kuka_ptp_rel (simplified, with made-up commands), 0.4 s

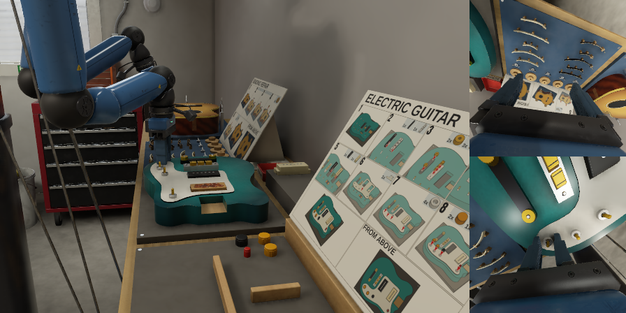R joints -46 -3 104 0 -101 -107, 313 26 941, 0 0 -100, -45 -89 0, 27. L joints 21 -21 140 8 -98 -18, 352 286 1065, 37 0 -93, 0 100 0, 94. Torso joints 839. Base. Camera 151 -1036 1260, 32 90 -28, 94 -33 1

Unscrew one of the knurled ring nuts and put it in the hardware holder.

R: PTP_REL {A1 0.01, A2 -0.17, A3 0.32, A4 -0.04, A5 -0.04, A6 51.22}
